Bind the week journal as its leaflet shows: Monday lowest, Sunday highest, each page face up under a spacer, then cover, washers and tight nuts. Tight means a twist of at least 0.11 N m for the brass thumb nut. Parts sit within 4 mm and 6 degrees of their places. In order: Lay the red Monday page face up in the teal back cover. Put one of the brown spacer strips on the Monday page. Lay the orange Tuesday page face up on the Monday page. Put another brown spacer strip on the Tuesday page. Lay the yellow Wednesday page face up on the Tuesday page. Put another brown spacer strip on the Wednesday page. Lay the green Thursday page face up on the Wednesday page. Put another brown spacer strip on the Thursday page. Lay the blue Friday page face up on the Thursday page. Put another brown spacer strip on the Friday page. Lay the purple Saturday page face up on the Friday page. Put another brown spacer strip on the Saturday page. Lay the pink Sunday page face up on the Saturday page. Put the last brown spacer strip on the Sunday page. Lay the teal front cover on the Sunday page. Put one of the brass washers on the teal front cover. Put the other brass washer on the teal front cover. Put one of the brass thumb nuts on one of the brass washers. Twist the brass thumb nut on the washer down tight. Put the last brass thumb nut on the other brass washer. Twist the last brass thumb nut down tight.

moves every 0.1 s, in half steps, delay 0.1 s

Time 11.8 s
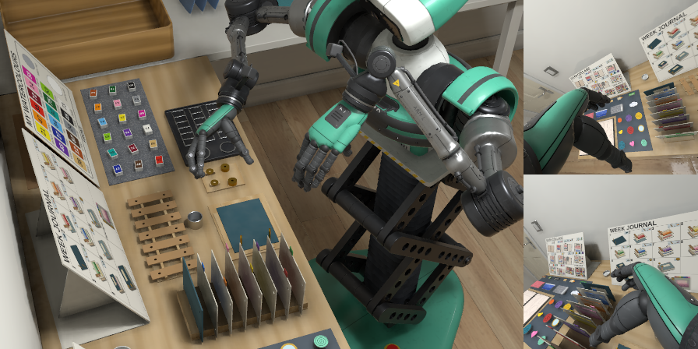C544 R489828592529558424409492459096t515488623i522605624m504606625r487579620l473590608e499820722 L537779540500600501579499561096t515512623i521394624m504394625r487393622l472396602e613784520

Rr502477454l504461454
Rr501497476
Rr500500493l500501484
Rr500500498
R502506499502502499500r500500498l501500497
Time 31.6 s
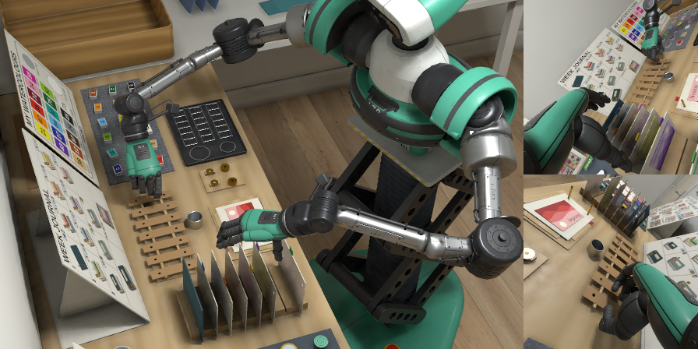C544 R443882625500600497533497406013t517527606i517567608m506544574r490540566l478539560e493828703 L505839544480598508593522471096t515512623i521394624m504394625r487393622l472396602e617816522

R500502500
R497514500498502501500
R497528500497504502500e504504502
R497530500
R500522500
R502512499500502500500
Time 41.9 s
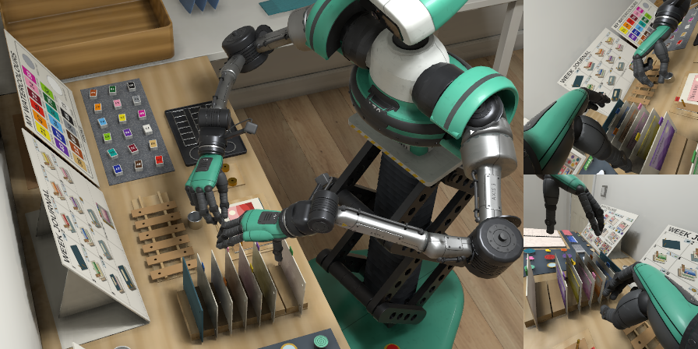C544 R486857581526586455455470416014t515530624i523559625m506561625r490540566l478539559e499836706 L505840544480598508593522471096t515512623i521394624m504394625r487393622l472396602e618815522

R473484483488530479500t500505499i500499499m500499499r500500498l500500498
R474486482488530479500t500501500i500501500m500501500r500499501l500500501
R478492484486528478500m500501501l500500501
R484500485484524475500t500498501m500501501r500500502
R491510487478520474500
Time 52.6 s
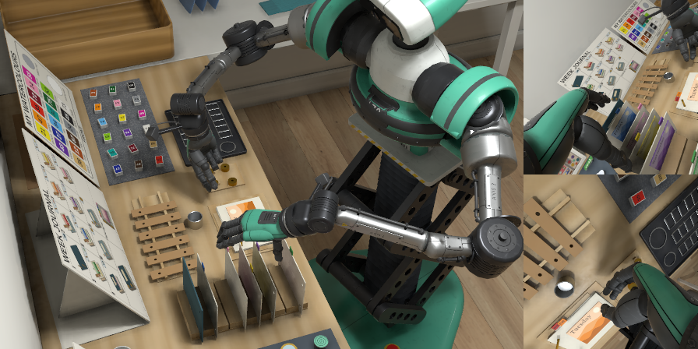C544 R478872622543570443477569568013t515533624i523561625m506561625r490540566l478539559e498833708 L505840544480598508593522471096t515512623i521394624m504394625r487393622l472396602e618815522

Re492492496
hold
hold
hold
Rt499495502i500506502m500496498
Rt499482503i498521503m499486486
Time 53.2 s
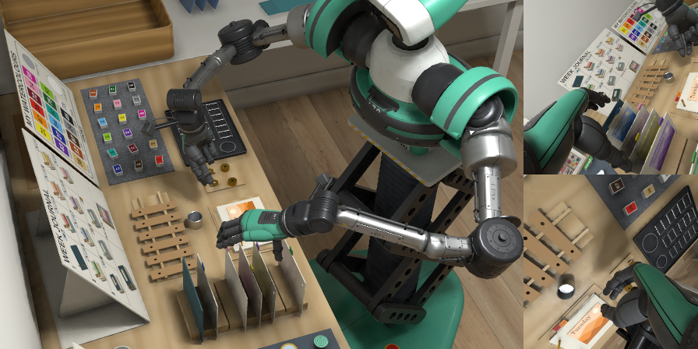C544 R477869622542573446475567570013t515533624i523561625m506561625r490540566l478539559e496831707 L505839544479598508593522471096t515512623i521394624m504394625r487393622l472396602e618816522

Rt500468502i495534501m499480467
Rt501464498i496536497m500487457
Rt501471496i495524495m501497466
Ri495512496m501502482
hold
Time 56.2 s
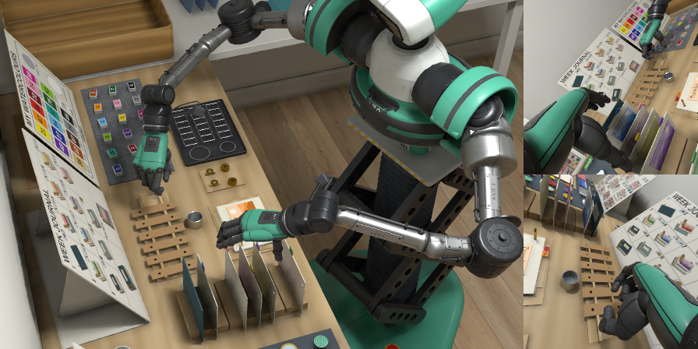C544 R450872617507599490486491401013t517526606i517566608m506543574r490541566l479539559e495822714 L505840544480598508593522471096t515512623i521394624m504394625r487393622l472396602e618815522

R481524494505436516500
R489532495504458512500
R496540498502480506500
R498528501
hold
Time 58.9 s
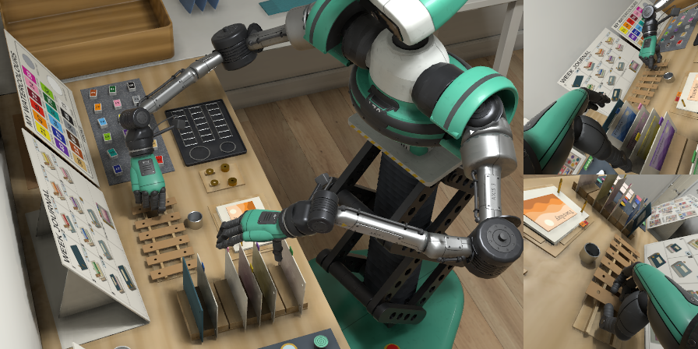C544 R446884615499600495531496405009t517529607i518564608m506543569r490540561l479539555e492829699 L505840544480598508593522471096t515512623i521394624m504394625r487393622l472396602e618815522

R569450472i501495498m500500497r500501498l500501498
R586468465
R597486460
R598494458m500501499r500501499l500501499
R598498458
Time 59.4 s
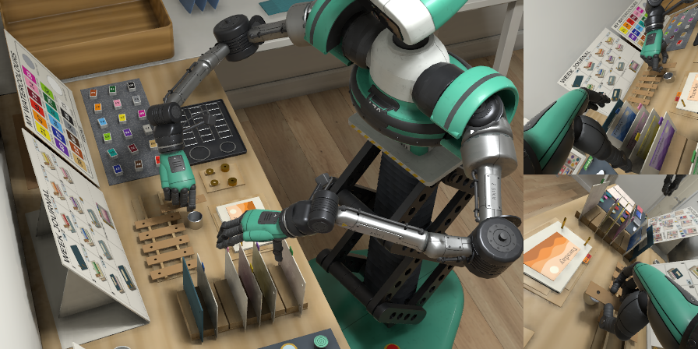C544 R467875606499600496531496405009t517529607i518564608m506543565r490541559l478540553e493827705 L505840544480598509593522471096t515512623i521394624m504394625r487393622l472396602e618815522

R597496460
R599498460r499501499e499510488
R598498458e499512481
R595498461500498500500
R587500464
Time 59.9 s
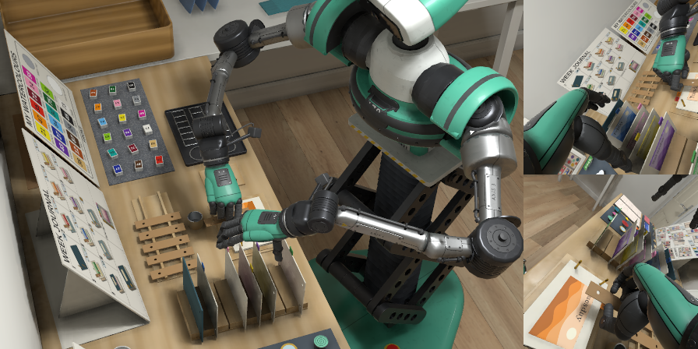C544 R494875595499600496531496405010t517529607i518564608m506544565r490542558l478541552e494830703 L505840544480598508593522471096t515512623i521394624m504394625r487393622l472396602e617816522

R571510471
R548518480499500498500
R526516488
R510508497
hold
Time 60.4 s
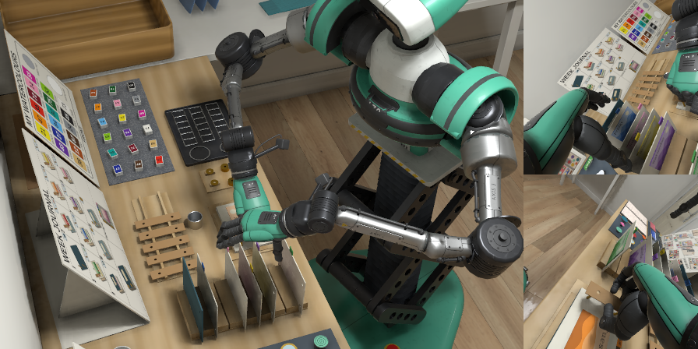C544 R508878589500600495532496405010t517529607i518564608m506544565r489542558l478541552e495835697 L505840544480598508593522471096t515512623i521394624m504394625r487393622l472396602e618816522

hold
R500500500
R500502500498502501500
R500504500497506502500
R500508500497506502500
R502512499498504501500
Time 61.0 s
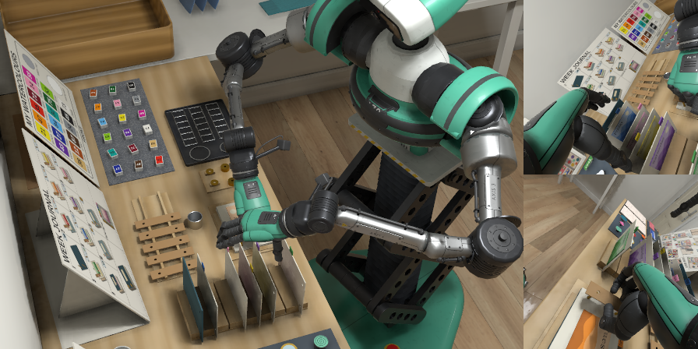C544 R508879590499600494530495405010t517529607i518564608m506544565r489542558l478541552e495835698 L505840544480598509593522471096t515512623i521394624m504394625r487393622l472396602e618815522

R502512499
hold
hold
hold
R500508500
R500518500
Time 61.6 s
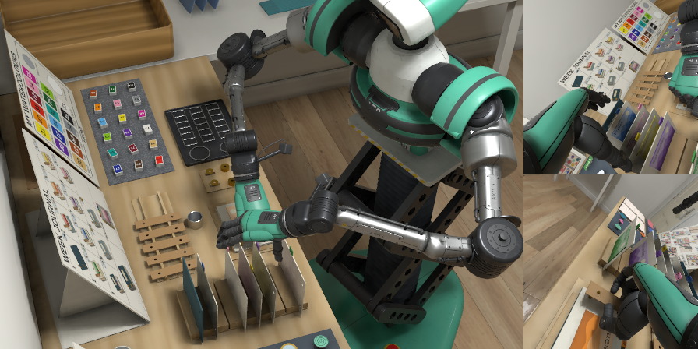C544 R508881589498600494529494404010t517529607i518564608m506544565r489542558l478541552e496836698 L505840544480598508593522471096t515512623i521394624m504394625r487393622l472396602e618815522

R500522500501500502500
R500522500
R501522502
R503520500
R503512500
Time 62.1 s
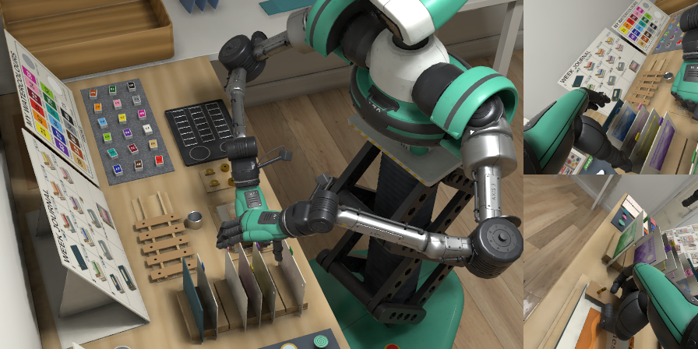C544 R508886589498600494529495404010t517529607i518564608m506544565r489542558l478541552e497838698 L505840544480598508593522471096t515512623i521394624m504394625r487393622l472396602e618815522

hold
R500500500
hold
Ri500497498
R500498500t500501499i500499499
Rt500499500i500501500
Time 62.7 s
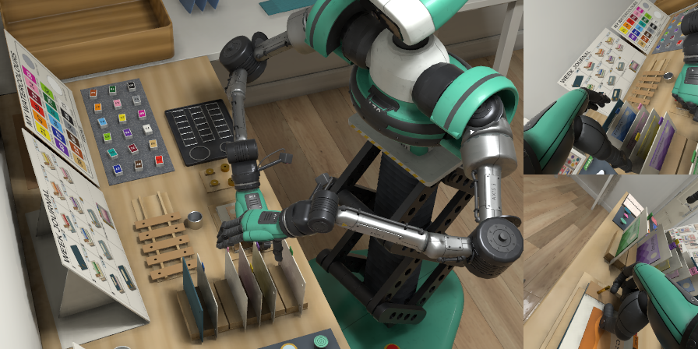C544 R508888589498600494529495404010t517529607i518564608m506544565r489542558l478541552e498838698 L505840544480598508593522471096t515512623i521394624m504394625r487393622l472396602e618815522

R500496500t500498500i500501500
R500492500t500497500i500502500
R500476500t499495501i499506500m500499503r500500502l500500502
R500456503t499497500m500499506r500500504
R495438511t500498500i500503500m500500506r500499504l501498505
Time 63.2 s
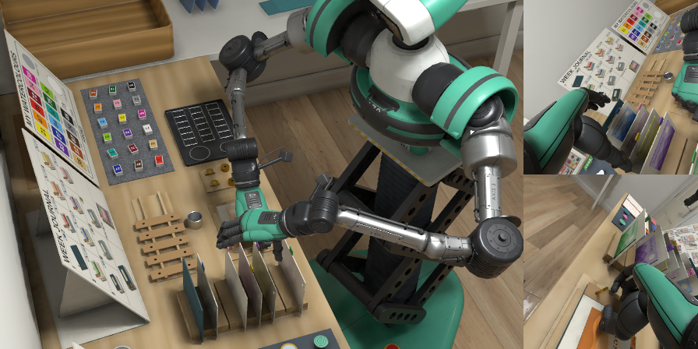C544 R508887589498600494529495404013t517527607i518565608m506544565r489542558l478541552e497838698 L505840544480598508593522471096t515512623i521394624m504394625r487393622l472396602e618816522

R492428520m500500506
R492438526r500500502l500500503
R491456529r500500502l500500502
R495476516i500500499m500500501
R499492506r500500502
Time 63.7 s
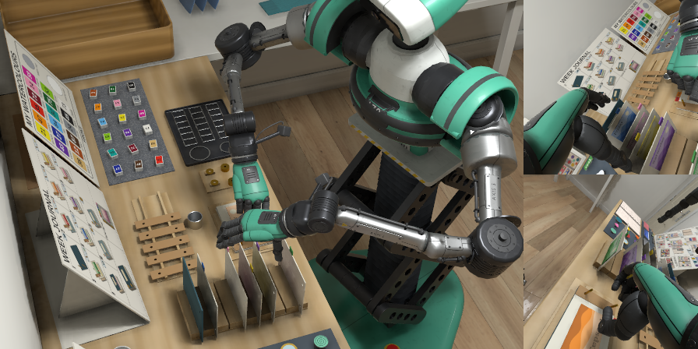C544 R506870595497600494529495404017t517524607i517570608m506543573r490541563l478540557e494831703 L505840544479598509593522471096t515512623i521394624m504394625r487393622l472396602e618815522

R500500500r500500502l501500501
Rl501500501
Ri500500501r500499501
Rt500498503i499504506m500500504
Rt501489513i500515515m499502521
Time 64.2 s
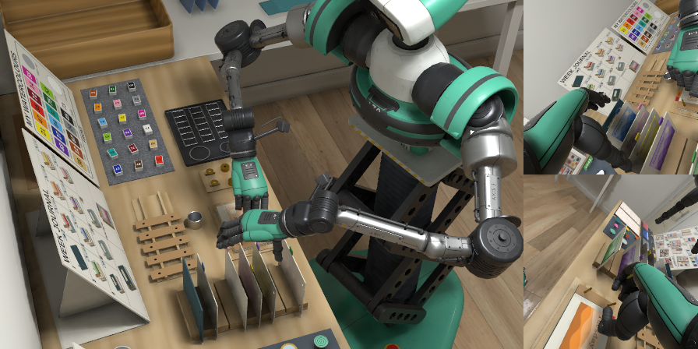C544 R506869595498600494529495404017t517524607i517570608m506543574r490541566l479539559e494830703 L505840544480598508593522471096t515512623i521394624m504394625r487393622l472396602e618816522

Rt502477517i501528516m498522542
Rt501470513i506529510m500555545
Rt500474504i506519502m501554529
Rt497486499i505507499m502537510
Rt497494498i503502499m501518500
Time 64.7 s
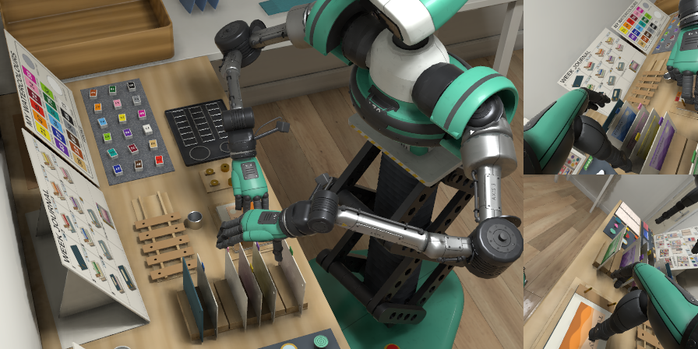C544 R506869595498600494529495404093t518491624i522604625m506594626r490540566l479539559e494831703 L505840544480598508593522471096t515512623i521394624m504394625r487393622l472396602e618815522

hold
hold
Rm500502500
hold
R500500500500502500500t499507502i500501500m500498500
R496496498498506497500t499513502i500496500m500492500
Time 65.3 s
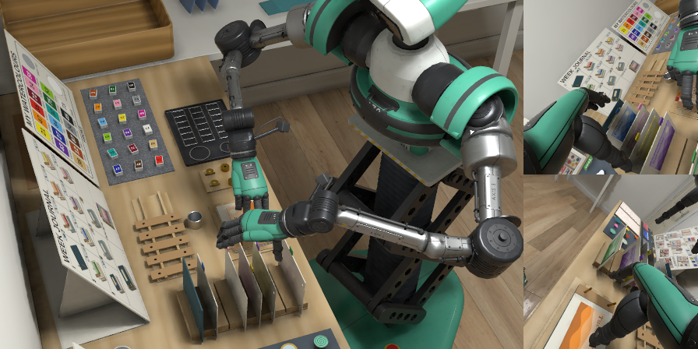C544 R506869595498600494529495404096t516487623i524601626m506606625r490540566l479539559e494831703 L505840544480598508593522471096t515512623i521394624m504394625r487393622l472396602e618815522

R492494496494510492500t500517502i500491500m500488500
R487490492491518487500i500490499m500488500
R483488487487524482500t500509499i500491499m500488500
R482488486483526480500t500509499i500490499m500488500
R481486487483528480500t500511499i500487500m500488500
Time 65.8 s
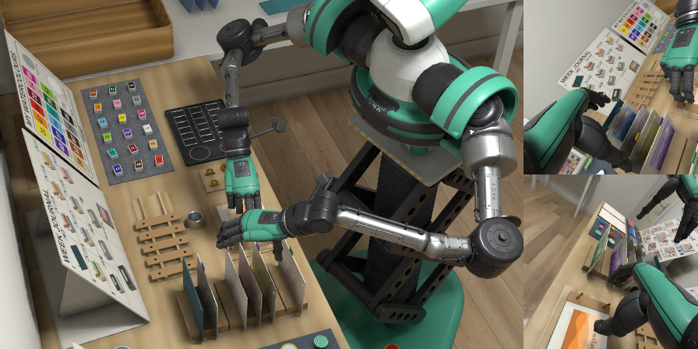C544 R503867593507599486513485402067t515507625i524589625m506590625r490540566l479539559e495831706 L505840544480598508593522471096t515512623i521394624m504394625r487393622l472396602e618815522

R482486488483528480500t500512500i500487500m500488500e507496520
R482488488483528480500t500511500i500487500m500488500
R481488487483528480500t500509500i500488500m500488500
R482488486483528480500t500509500i500489500m500488500
R483488487485528479500t500509500i500489500m500488500
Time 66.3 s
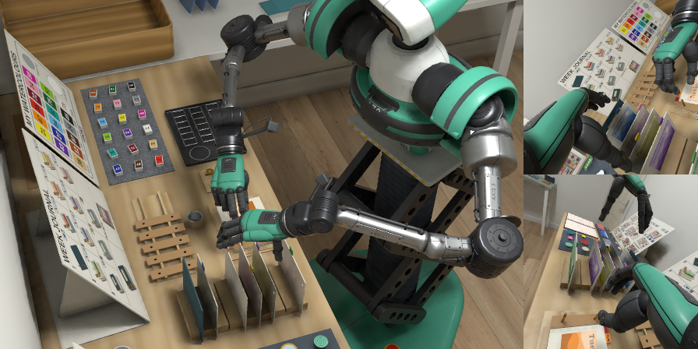C544 R499864589519593469486471405035t515521624i524571625m506573625r490540566l479539559e498831710 L505840544480598509593522471096t515512623i521394624m504394625r487393622l472396602e618816522

R483488487485528479500t500509500i500495500m500495500
R483488487483528480500t500503500i500495500m500495500
R483488487483528480500t500503500i500498500
R483488487483528480500t500499500i500499500m500499500
R483488487483528480500t500505499i500498500m500497499r500500499l500500499
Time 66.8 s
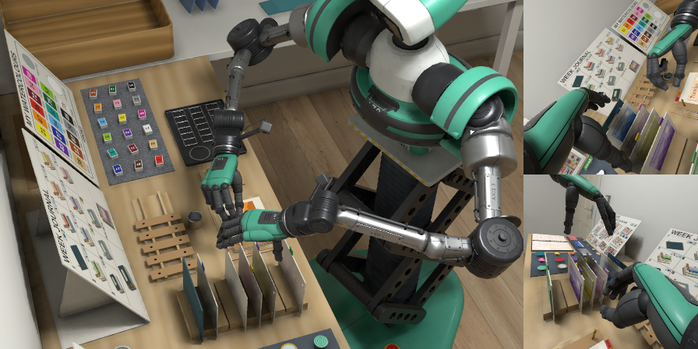C544 R494859584526581448454463420014t515531624i524560625m506561626r490540566l479539559e502835712 L505840544480598508593522471096t515512623i521394624m504394625r487393622l472396602e618816522

R483488487484528482500t500503500i500499500m500499500r500500501l500500501
R485488486486528481500t500504499i500498499m500497499r501500500l501500500
R488492487484528477500t500499500i500501500m500501500r500500501l500500501
R491496487482526476500t500499500i500501500m500501500
R496504488482522476500t500499501
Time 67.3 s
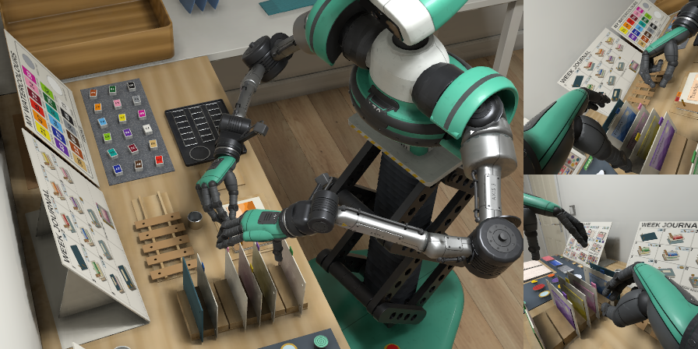C544 R490856580525566430428464440010t515534624i524559625m506559625r490540566l479539560e512847710 L505840544480598509593522471096t515512623i521394624m504394625r487393622l472396602e618816522

R502510489483518473500
R507516490482514471500
R511518492481512470500
R513520491481510470500
R513522491481510470500
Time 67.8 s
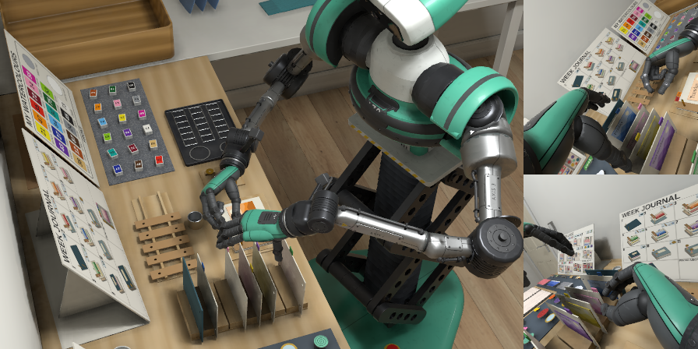C544 R492858576530546416413477457011t515534625i524560625m506560625r490540566l478539560e525858706 L505840544480598508593522471096t515512623i521394624m504394625r487393622l472396602e618816522

R513520491481510470500
R514520492482510471500
R513516493486508478500
R508510494489506485500
R505506496494504492500
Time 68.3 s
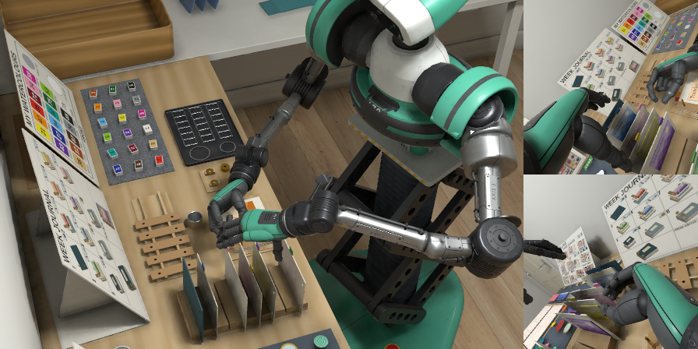C544 R495863574531524408406493466011t515534625i524560625m506560625r490540566l478539560e537864703 L505840544480598508593522471096t515512623i521394624m504394625r487393622l472396602e618816522

hold
R500500500499500498500
hold
hold
R506500488
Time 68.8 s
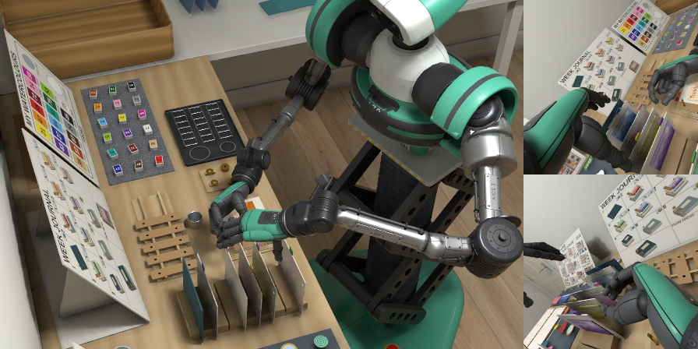C544 R495863573531521407406496468011t515534625i524560625m506560625r490540566l478539560e540864702 L505840544480598508593522471096t515512623i521394624m504394625r487393622l472396602e618816522

R510502476
R511506470
R509506471
R508504477
R508504480
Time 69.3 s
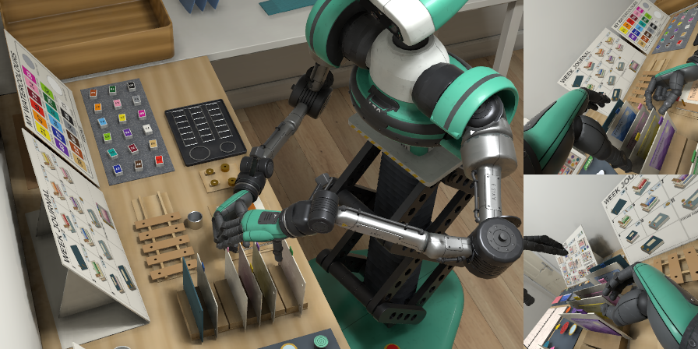C544 R497864567531521407406495467011t515534625i524560625m506560625r490540566l478539560e542866696 L505840544480598508593522471096t515512623i521394624m504394625r487393622l472396602e618816522

hold
hold
R500500500
hold
hold
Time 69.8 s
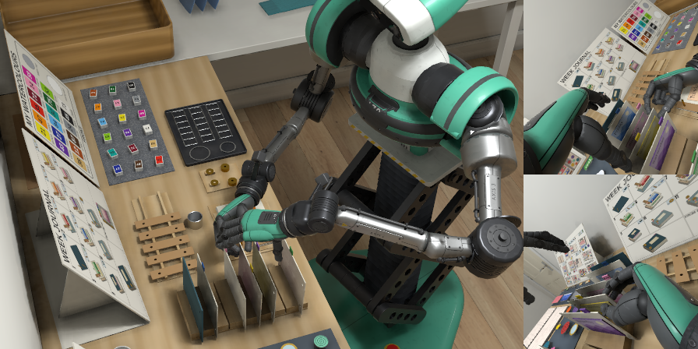C544 R498865565531521407406495468011t515534625i524560625m506560625r490540566l478539560e543867693 L505840544480598508593522471096t515512623i521394624m504394625r487393622l472396602e618816522

hold
Rt500504500i500498500m500497500
R498500501t500506500i500496500m500495500
R497500500i500496500
R497498500t500505500i500495500m500495500
R497498500t500505500i500495500m500495500
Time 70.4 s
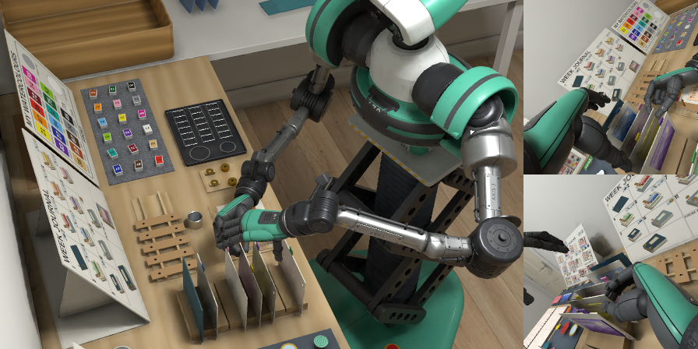C544 R497865565531521407406495468002t515539625i524556625m506556625r490540566l478539560e542867693 L505840544480598508593522471096t515512623i521394624m504394625r487393622l472396602e618816522

R497496502i500495500m500499500
R495480511t500506498i499499499m500498499
R493460525503500500500t501514495i498496498m499495497r500500498l501500498
R486444545507500503500t502520491i498492496m499491495r500500497
R477436564511500505500t502520491i498490496m499490495l501500497
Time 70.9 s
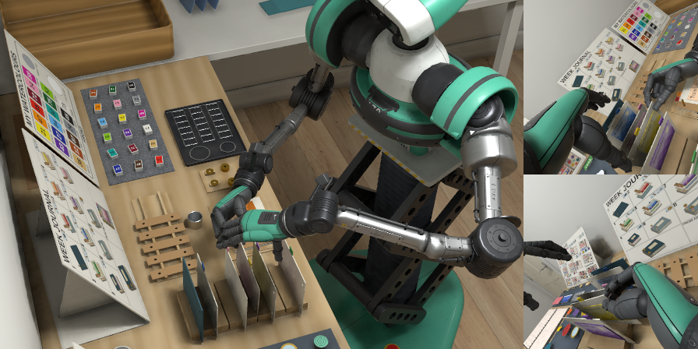C544 R496859568531523408406496468000t515542625i523555625m506554626r490540565l479539559e542867695 L505840544480598509593522471096t515512623i521394624m504394625r487393622l472396602e618816522

R473442579512500503500r500500497l501500497e465472567
R469454587511500505500r500500497
R468470592507500503500l500500498
R469484597504500499500i498490496r500500497l500500498
R469492597504500492500
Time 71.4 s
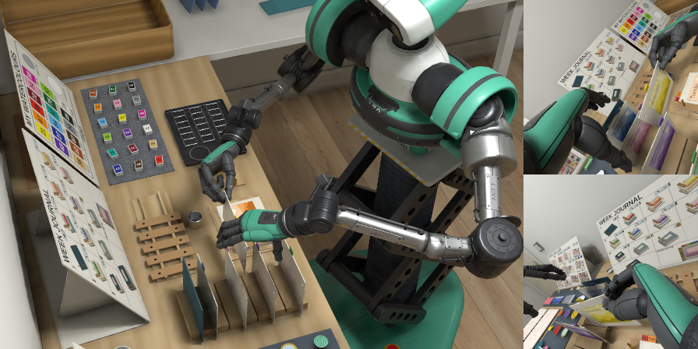C544 R489848591529532410405496468000t515542624i524554625m506554625r490540561l479539555e535859713 L505840544479597509593522471096t515512623i521394624m504394625r487393622l472396602e618816522

R471494590505500484500r500501497l500501498
R482500565511502470500
R491504539514506458500
R496508525514506451500r500501498l500501498
R498508524514506451500
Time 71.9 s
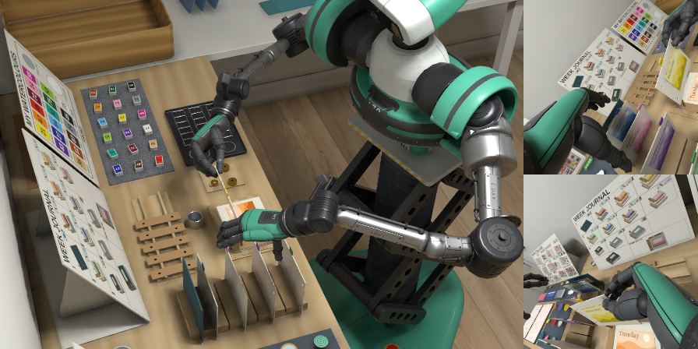C544 R484848608535532412407523471000t515542624i524554625m506554625r490541558l478540553e531843731 L505840544479598509593522471096t515512623i521394624m504394625r487393622l472396602e618816522

R498510524516506451500
R496512522516504451500e470476507
R498518518514504451500r500501499l500501500
R499526516515506452500
R503534510516506451500
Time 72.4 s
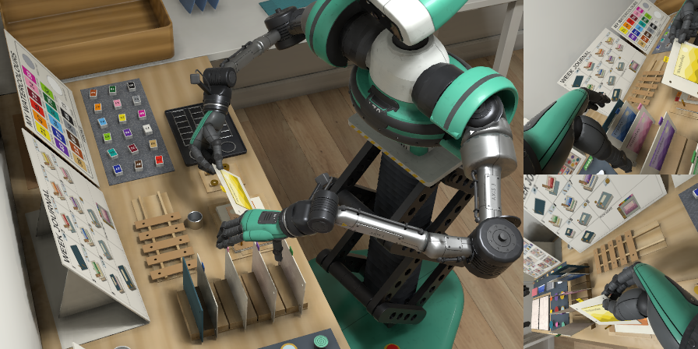C544 R484851614544525414427566482000t515542624i524554625m506554625r490542556l478542551e526838733 L505840544480598508593522471096t515512623i521394624m504394625r487393622l472396602e618816522

R504538509516504451500
R505540506516504451500
R505542506515504452500
R505544506514504455500
R504544505514504458500
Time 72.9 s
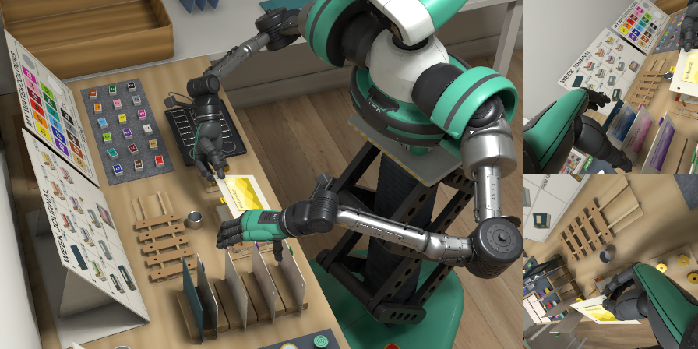C544 R485862616550517415463593497000t515542624i524554625m506554625r490543556l478542551e519837730 L505840544480598508593522471096t515512623i521394624m504394625r487393622l472396602e618816522

R504540502513504463500
R506538501509504469500
R503536500508504474500
R503530500508502480500
R503516500505500489500
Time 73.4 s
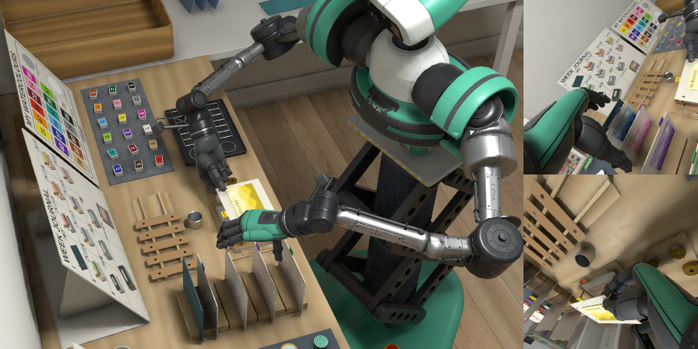C544 R486872617550510414491599507000t515542624i524554625m506554625r490543556l478542551e517840725 L505840544480598508593522471096t515512623i521394624m504394625r487393622l472396602e618816522

R500504500502500496500
hold
hold
R501504502500506503500t502519492i497489495
R501510502498510504500
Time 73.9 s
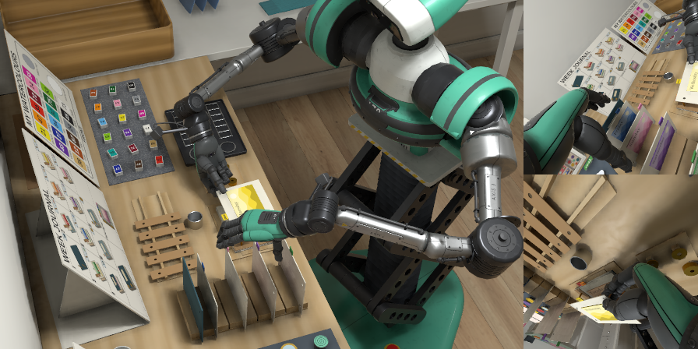C544 R486874617550509414496600509000t515542624i524554625m506554625r490543556l478542551e516841723 L505840544480598508593522471096t515512623i521394624m504394625r487393622l472396602e618816522

R501512502
R500512500
hold
hold
R500500500
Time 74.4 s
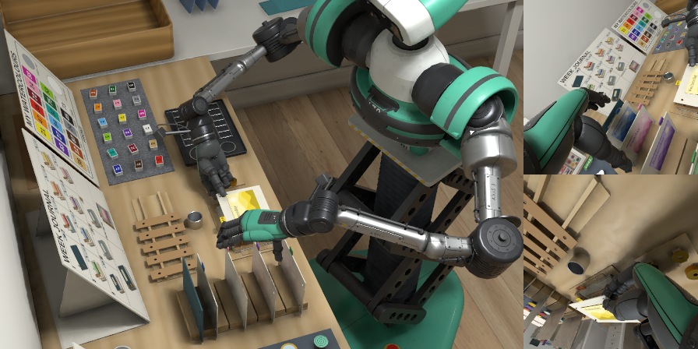C544 R486876617547509412495600508000t515542624i524553625m506554625r490543556l478542551e518842724 L505840544480598508593522471096t515512623i521394624m504394625r487393622l472396602e618816522

hold
hold
R500500500504500499500
R500500497508500501500
R500500497511500502500
R502500499511500502500
